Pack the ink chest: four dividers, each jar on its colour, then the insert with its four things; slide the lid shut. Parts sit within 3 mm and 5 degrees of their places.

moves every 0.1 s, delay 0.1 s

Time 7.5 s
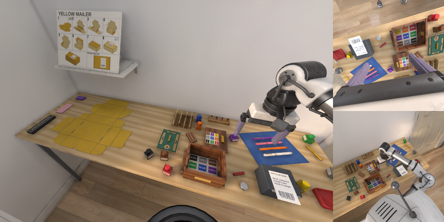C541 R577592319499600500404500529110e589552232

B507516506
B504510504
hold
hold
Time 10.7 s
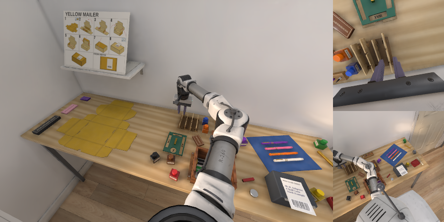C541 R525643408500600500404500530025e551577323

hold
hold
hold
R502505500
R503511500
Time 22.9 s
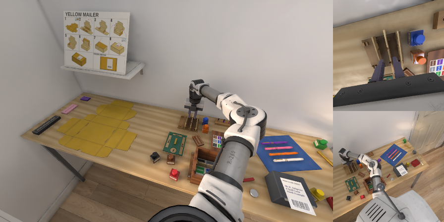C541 R542646402499600499596500472024e559569317

R501500500
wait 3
R501504500500501500500
R502509500
R502516500
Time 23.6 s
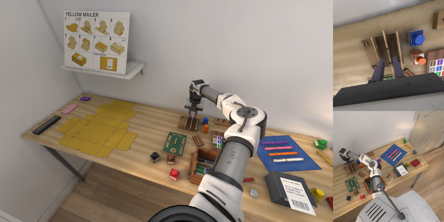C541 R543647402499600499596500471024e559570317

R502519501500501500500
R501520501
R500518501
R500514500
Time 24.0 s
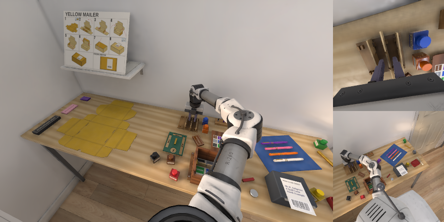C541 R543655403499600499595500470024e559574317

R500510500
R500505500
hold
hold
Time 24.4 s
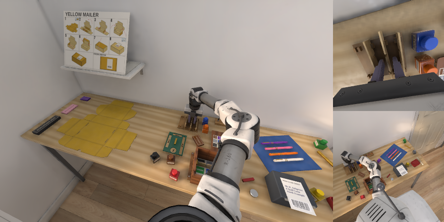C541 R543658403499600499595500470024e558576318

hold
R500500500500500500476
hold
hold
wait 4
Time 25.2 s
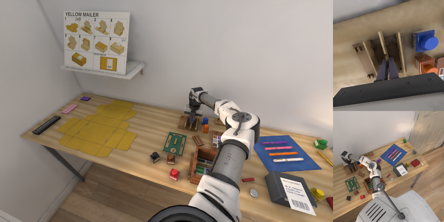C541 R543658403499600499595500470004e558576318

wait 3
R500494500
R500486500
R500473500
R500462499
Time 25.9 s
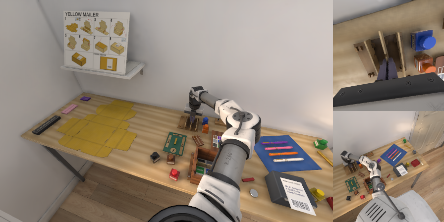C541 R543654403500600499595500470003e559573317

R500452496500498500500
R501448490500495500500
R503454479500490500500
R504465467499484501500
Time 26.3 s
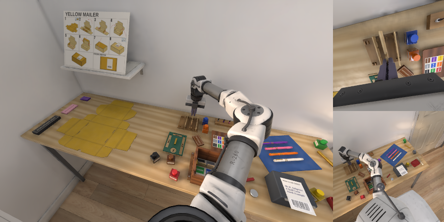C541 R543635400500600500597500475003e563561312

R505480455499477501500
R506490446499472500500
R506497440499470500500
R506500439499469500500
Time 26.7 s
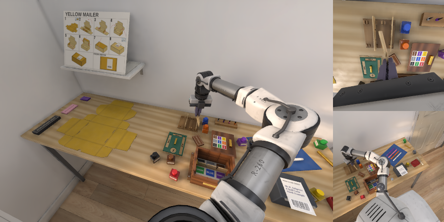C541 R545627384500600500600500503003e572555300

R507501439499469501500
R507501440499469501500
R506501439499469501500
R506501439499469500500
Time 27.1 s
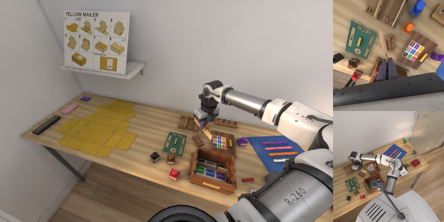C541 R548627356500600500587500549003e585551274

R506501440499469500500
R507501440499469500500
R506502443499471501500
R505503447500473501500
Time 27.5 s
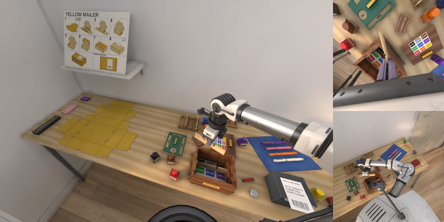C541 R550627335501600500562500578003e589551256

R504506457500478500500
R503508467499483500500
R502510480499489500500
R502511489500494500500
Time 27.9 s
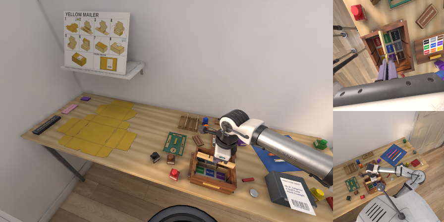C541 R551629316500600500534500594003e590553238

R501507495500497500500
hold
R500500500
hold
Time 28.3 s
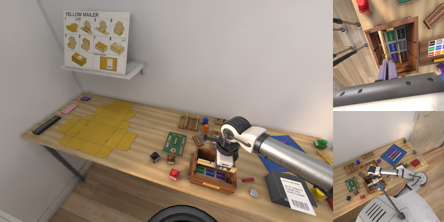C541 R552631313500600500529500596003e590554235

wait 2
R500505500
R500512500
R500518500
R500521501
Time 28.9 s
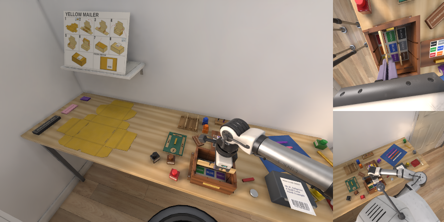C541 R552635313500600500529500596003e590555235

R500519500
R500515500
R500508500
hold
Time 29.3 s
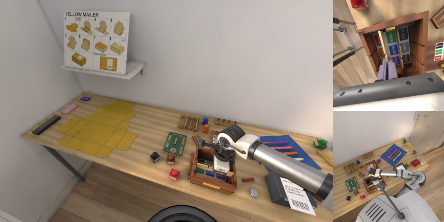C541 R552642313500600500529500596003e591559237

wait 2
R500501500
R500503501
R500505501
R500505500
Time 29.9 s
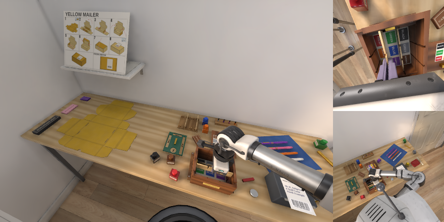C541 R552643314500600500529500596003e592560238

R500504499
R500503500
hold
hold
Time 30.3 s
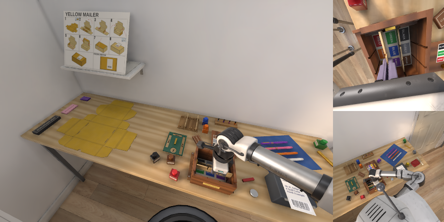C541 R552644314500600500529500596003e592561238

hold
R500506500
R500512500
R500517500
R500519500
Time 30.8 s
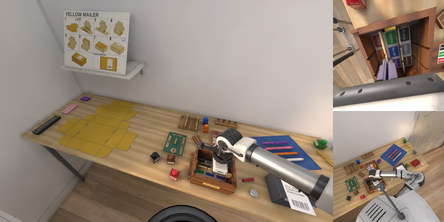C541 R552647314500600500529500596003e592562238

R500520500
R500519500
R500515499
R500510499
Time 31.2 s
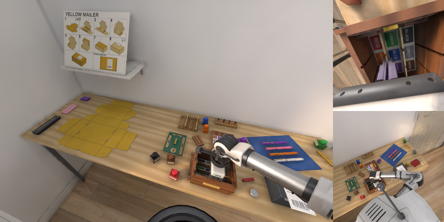C541 R552656314500600500529500596003e593567240

hold
hold
R500502500500501500512
hold
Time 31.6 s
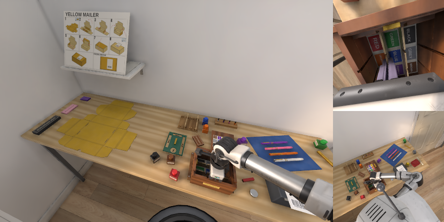C541 R552657314500600500529500596003e593568240

hold
hold
hold
hold
hold
